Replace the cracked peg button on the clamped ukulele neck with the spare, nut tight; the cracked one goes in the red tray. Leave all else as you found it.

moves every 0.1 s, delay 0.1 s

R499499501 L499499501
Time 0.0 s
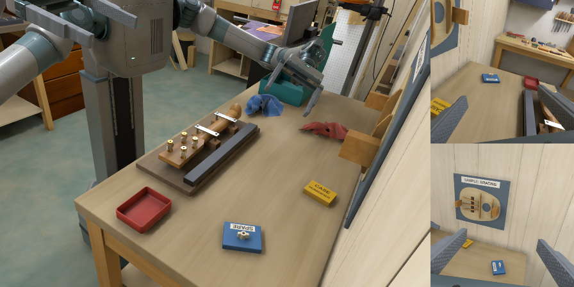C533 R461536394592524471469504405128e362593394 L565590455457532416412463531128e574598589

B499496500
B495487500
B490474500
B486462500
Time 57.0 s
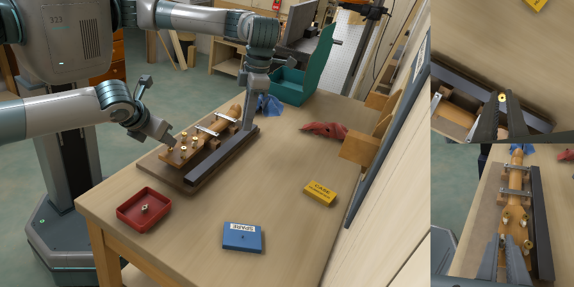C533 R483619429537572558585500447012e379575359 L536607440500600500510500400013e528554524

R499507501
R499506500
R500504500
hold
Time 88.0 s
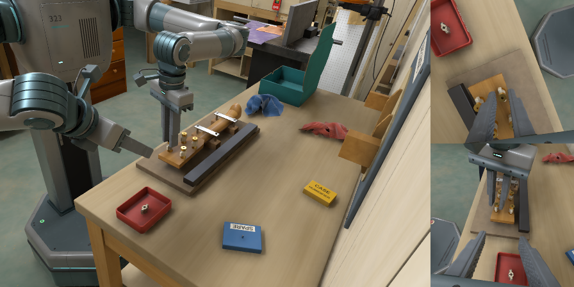C533 R468601395538570561585500447060e358567354 L482619429500600500425500566022e521561504

L499499501500428500500
L499499501500428500500
L499499501500428500500e500500500
L500499502500428500500
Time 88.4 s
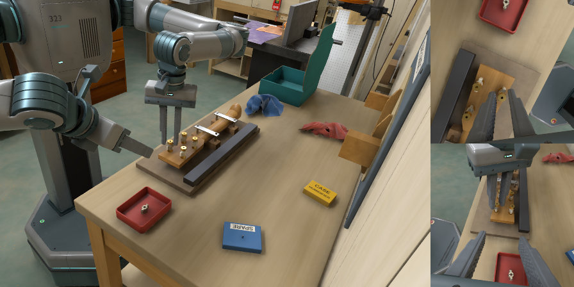C533 R468601395538570561585500447060e358567354 L482619429500600500401500490022e521562504

L500499502500428500500
L500499502500428500500
L500500501500428500500
L500500501500428500500
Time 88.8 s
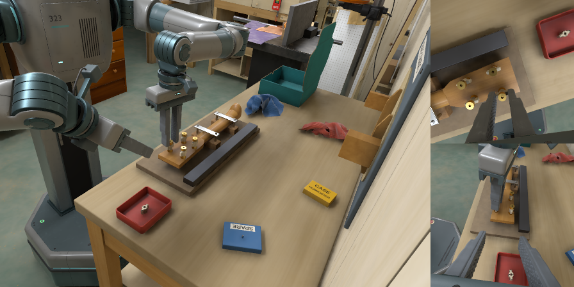C533 R468601395538570561585500447060e358567354 L482619429499600500448500414022e521562504

L499500501500428500500
L499499501500428500500
L499499502500428500500
L500499502500431500500e499498497
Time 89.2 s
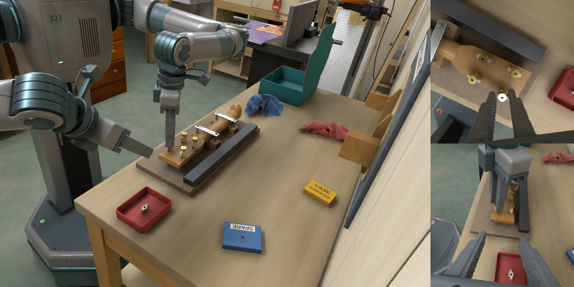C533 R468601395538570561585500447060e358567354 L482619429500600500528500404022e521563504

L500499502500450500500
hold
hold
L500499501500498500478
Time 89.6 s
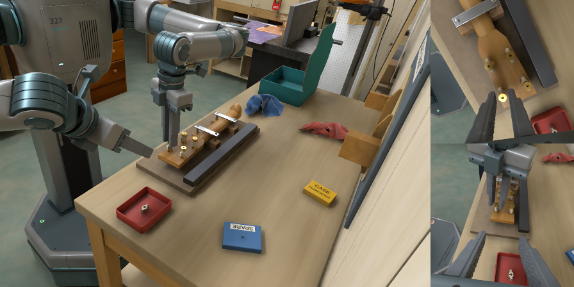C533 R468600395538570561585500447060e358568354 L482619429500600500565500424022e521562504

hold
hold
L499499502500500500500
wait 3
L499499502500521500500
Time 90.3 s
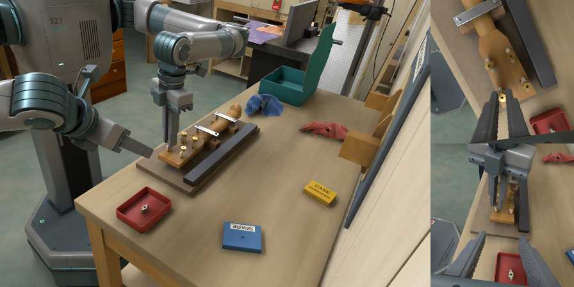C533 R468601395538570561585500447060e358568354 L482619429500600500566500425013e521562504

L499499502500542500500
L499499502500559500500
L499499501500564500500
L499499501500566500500
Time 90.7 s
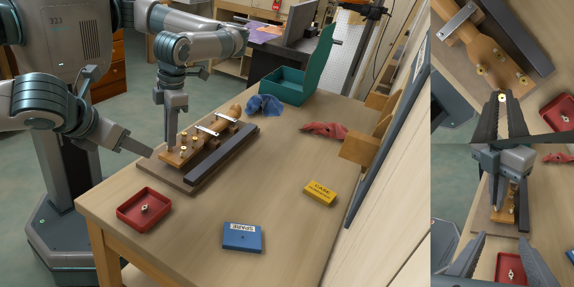C533 R468601395538570561585500447060e358568354 L482619429500600500535500406013e521562504

L500499501500566500500
L500499501500566500500
L500499501500566500500
L500499501499566500500
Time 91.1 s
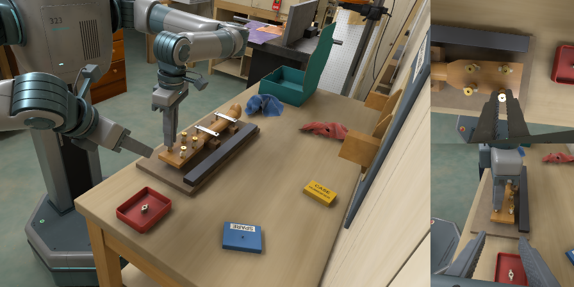C533 R468600395538570561585500447060e358568354 L482619429500600500462500407013e521562504

L500499501499566500500
L499499501499566500500
L499499501500566500500
L499499501500566500500
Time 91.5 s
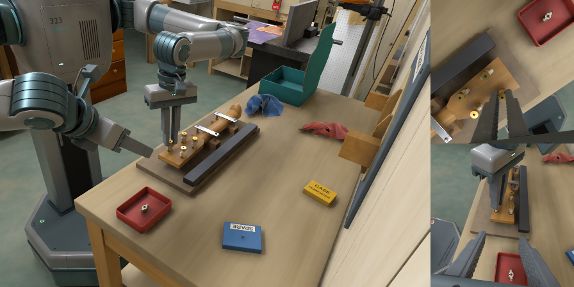C533 R468600395538570561585500447060e358568354 L482619429500600500409500459013e521561504

L499499501500566500500
L499499501499566500500
L499499501499566500500
L499499501500566500500
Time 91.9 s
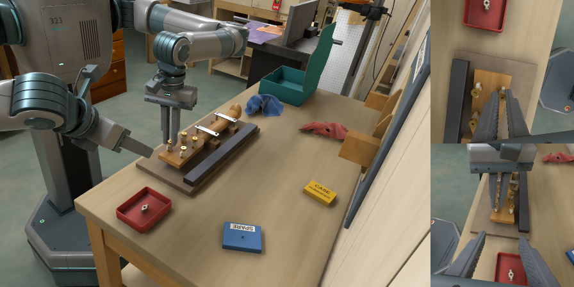C533 R468601395538570561585500447060e358568354 L482619429500600500409500541013e521561504

L499499501500566500500
L499499501500566500500
L499499501500566500500
L499499501500561500500
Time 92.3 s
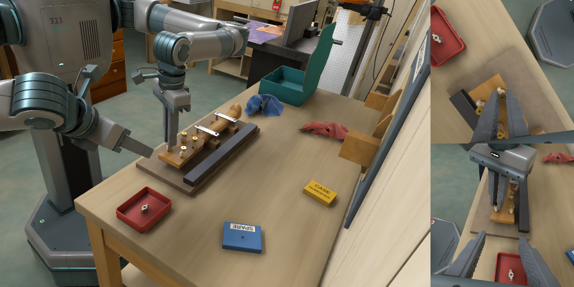C533 R468601395538570561585500447060e358568354 L482619429500600500453500588013e521561504

L499499501500554500500
L499499501500544500500
L499499501500536500500
L499499501500527500500
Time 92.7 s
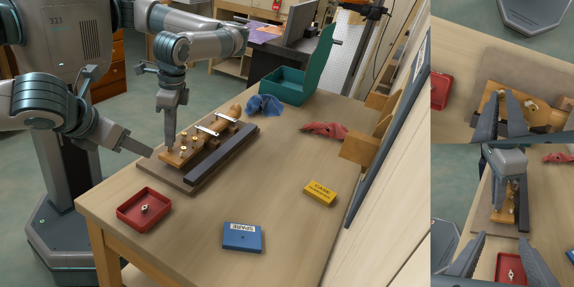C533 R468601395538570561585500447060e358568354 L482619429500600500520500598013e521561504

L499499501500520500500
L499499501500514500500
L499499501500510501500
hold
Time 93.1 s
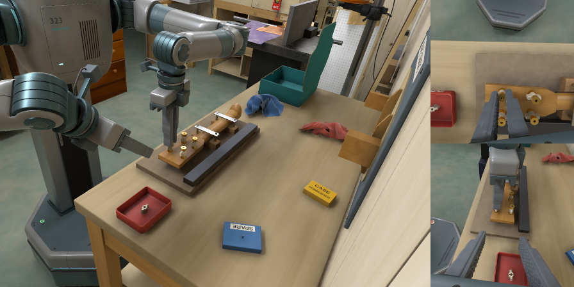C533 R468600395538570561585500447060e358568354 L482619429500600500540500592013e521561504

hold
L500499501500502500500
hold
hold
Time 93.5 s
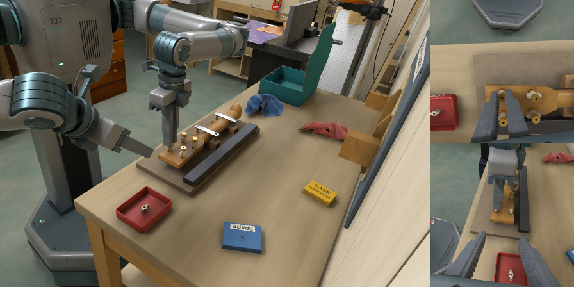C533 R468600395538570561585500447060e358568354 L482619429500600500544500590013e521561504

hold
L500499501499500500511
hold
hold
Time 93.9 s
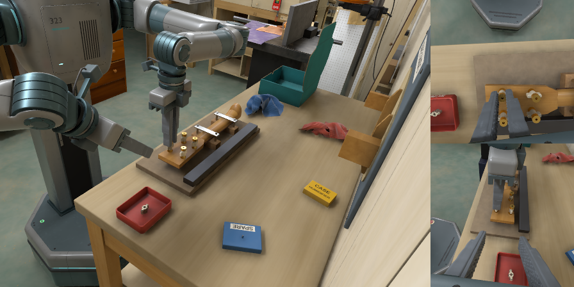C533 R468600395538570561585500447060e358568354 L482619429500600500544500590025e521561504

L499499502
L499497502500501500504
L499494502
L500486502500500499514
